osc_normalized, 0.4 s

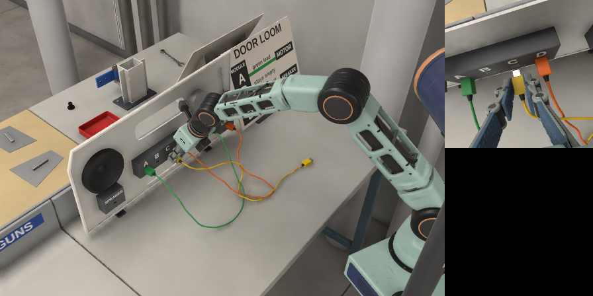R 615 410 158, 48 21 -85, 39 -92 0, 19. Base. Camera -403 759 1113, 68 -33 -65, -44 -90 0

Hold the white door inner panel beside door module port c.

[0.057, 0.024, 0.000, -0.003, -0.005, 0.000, 1.00, 0.000, 0.000, 0.000]
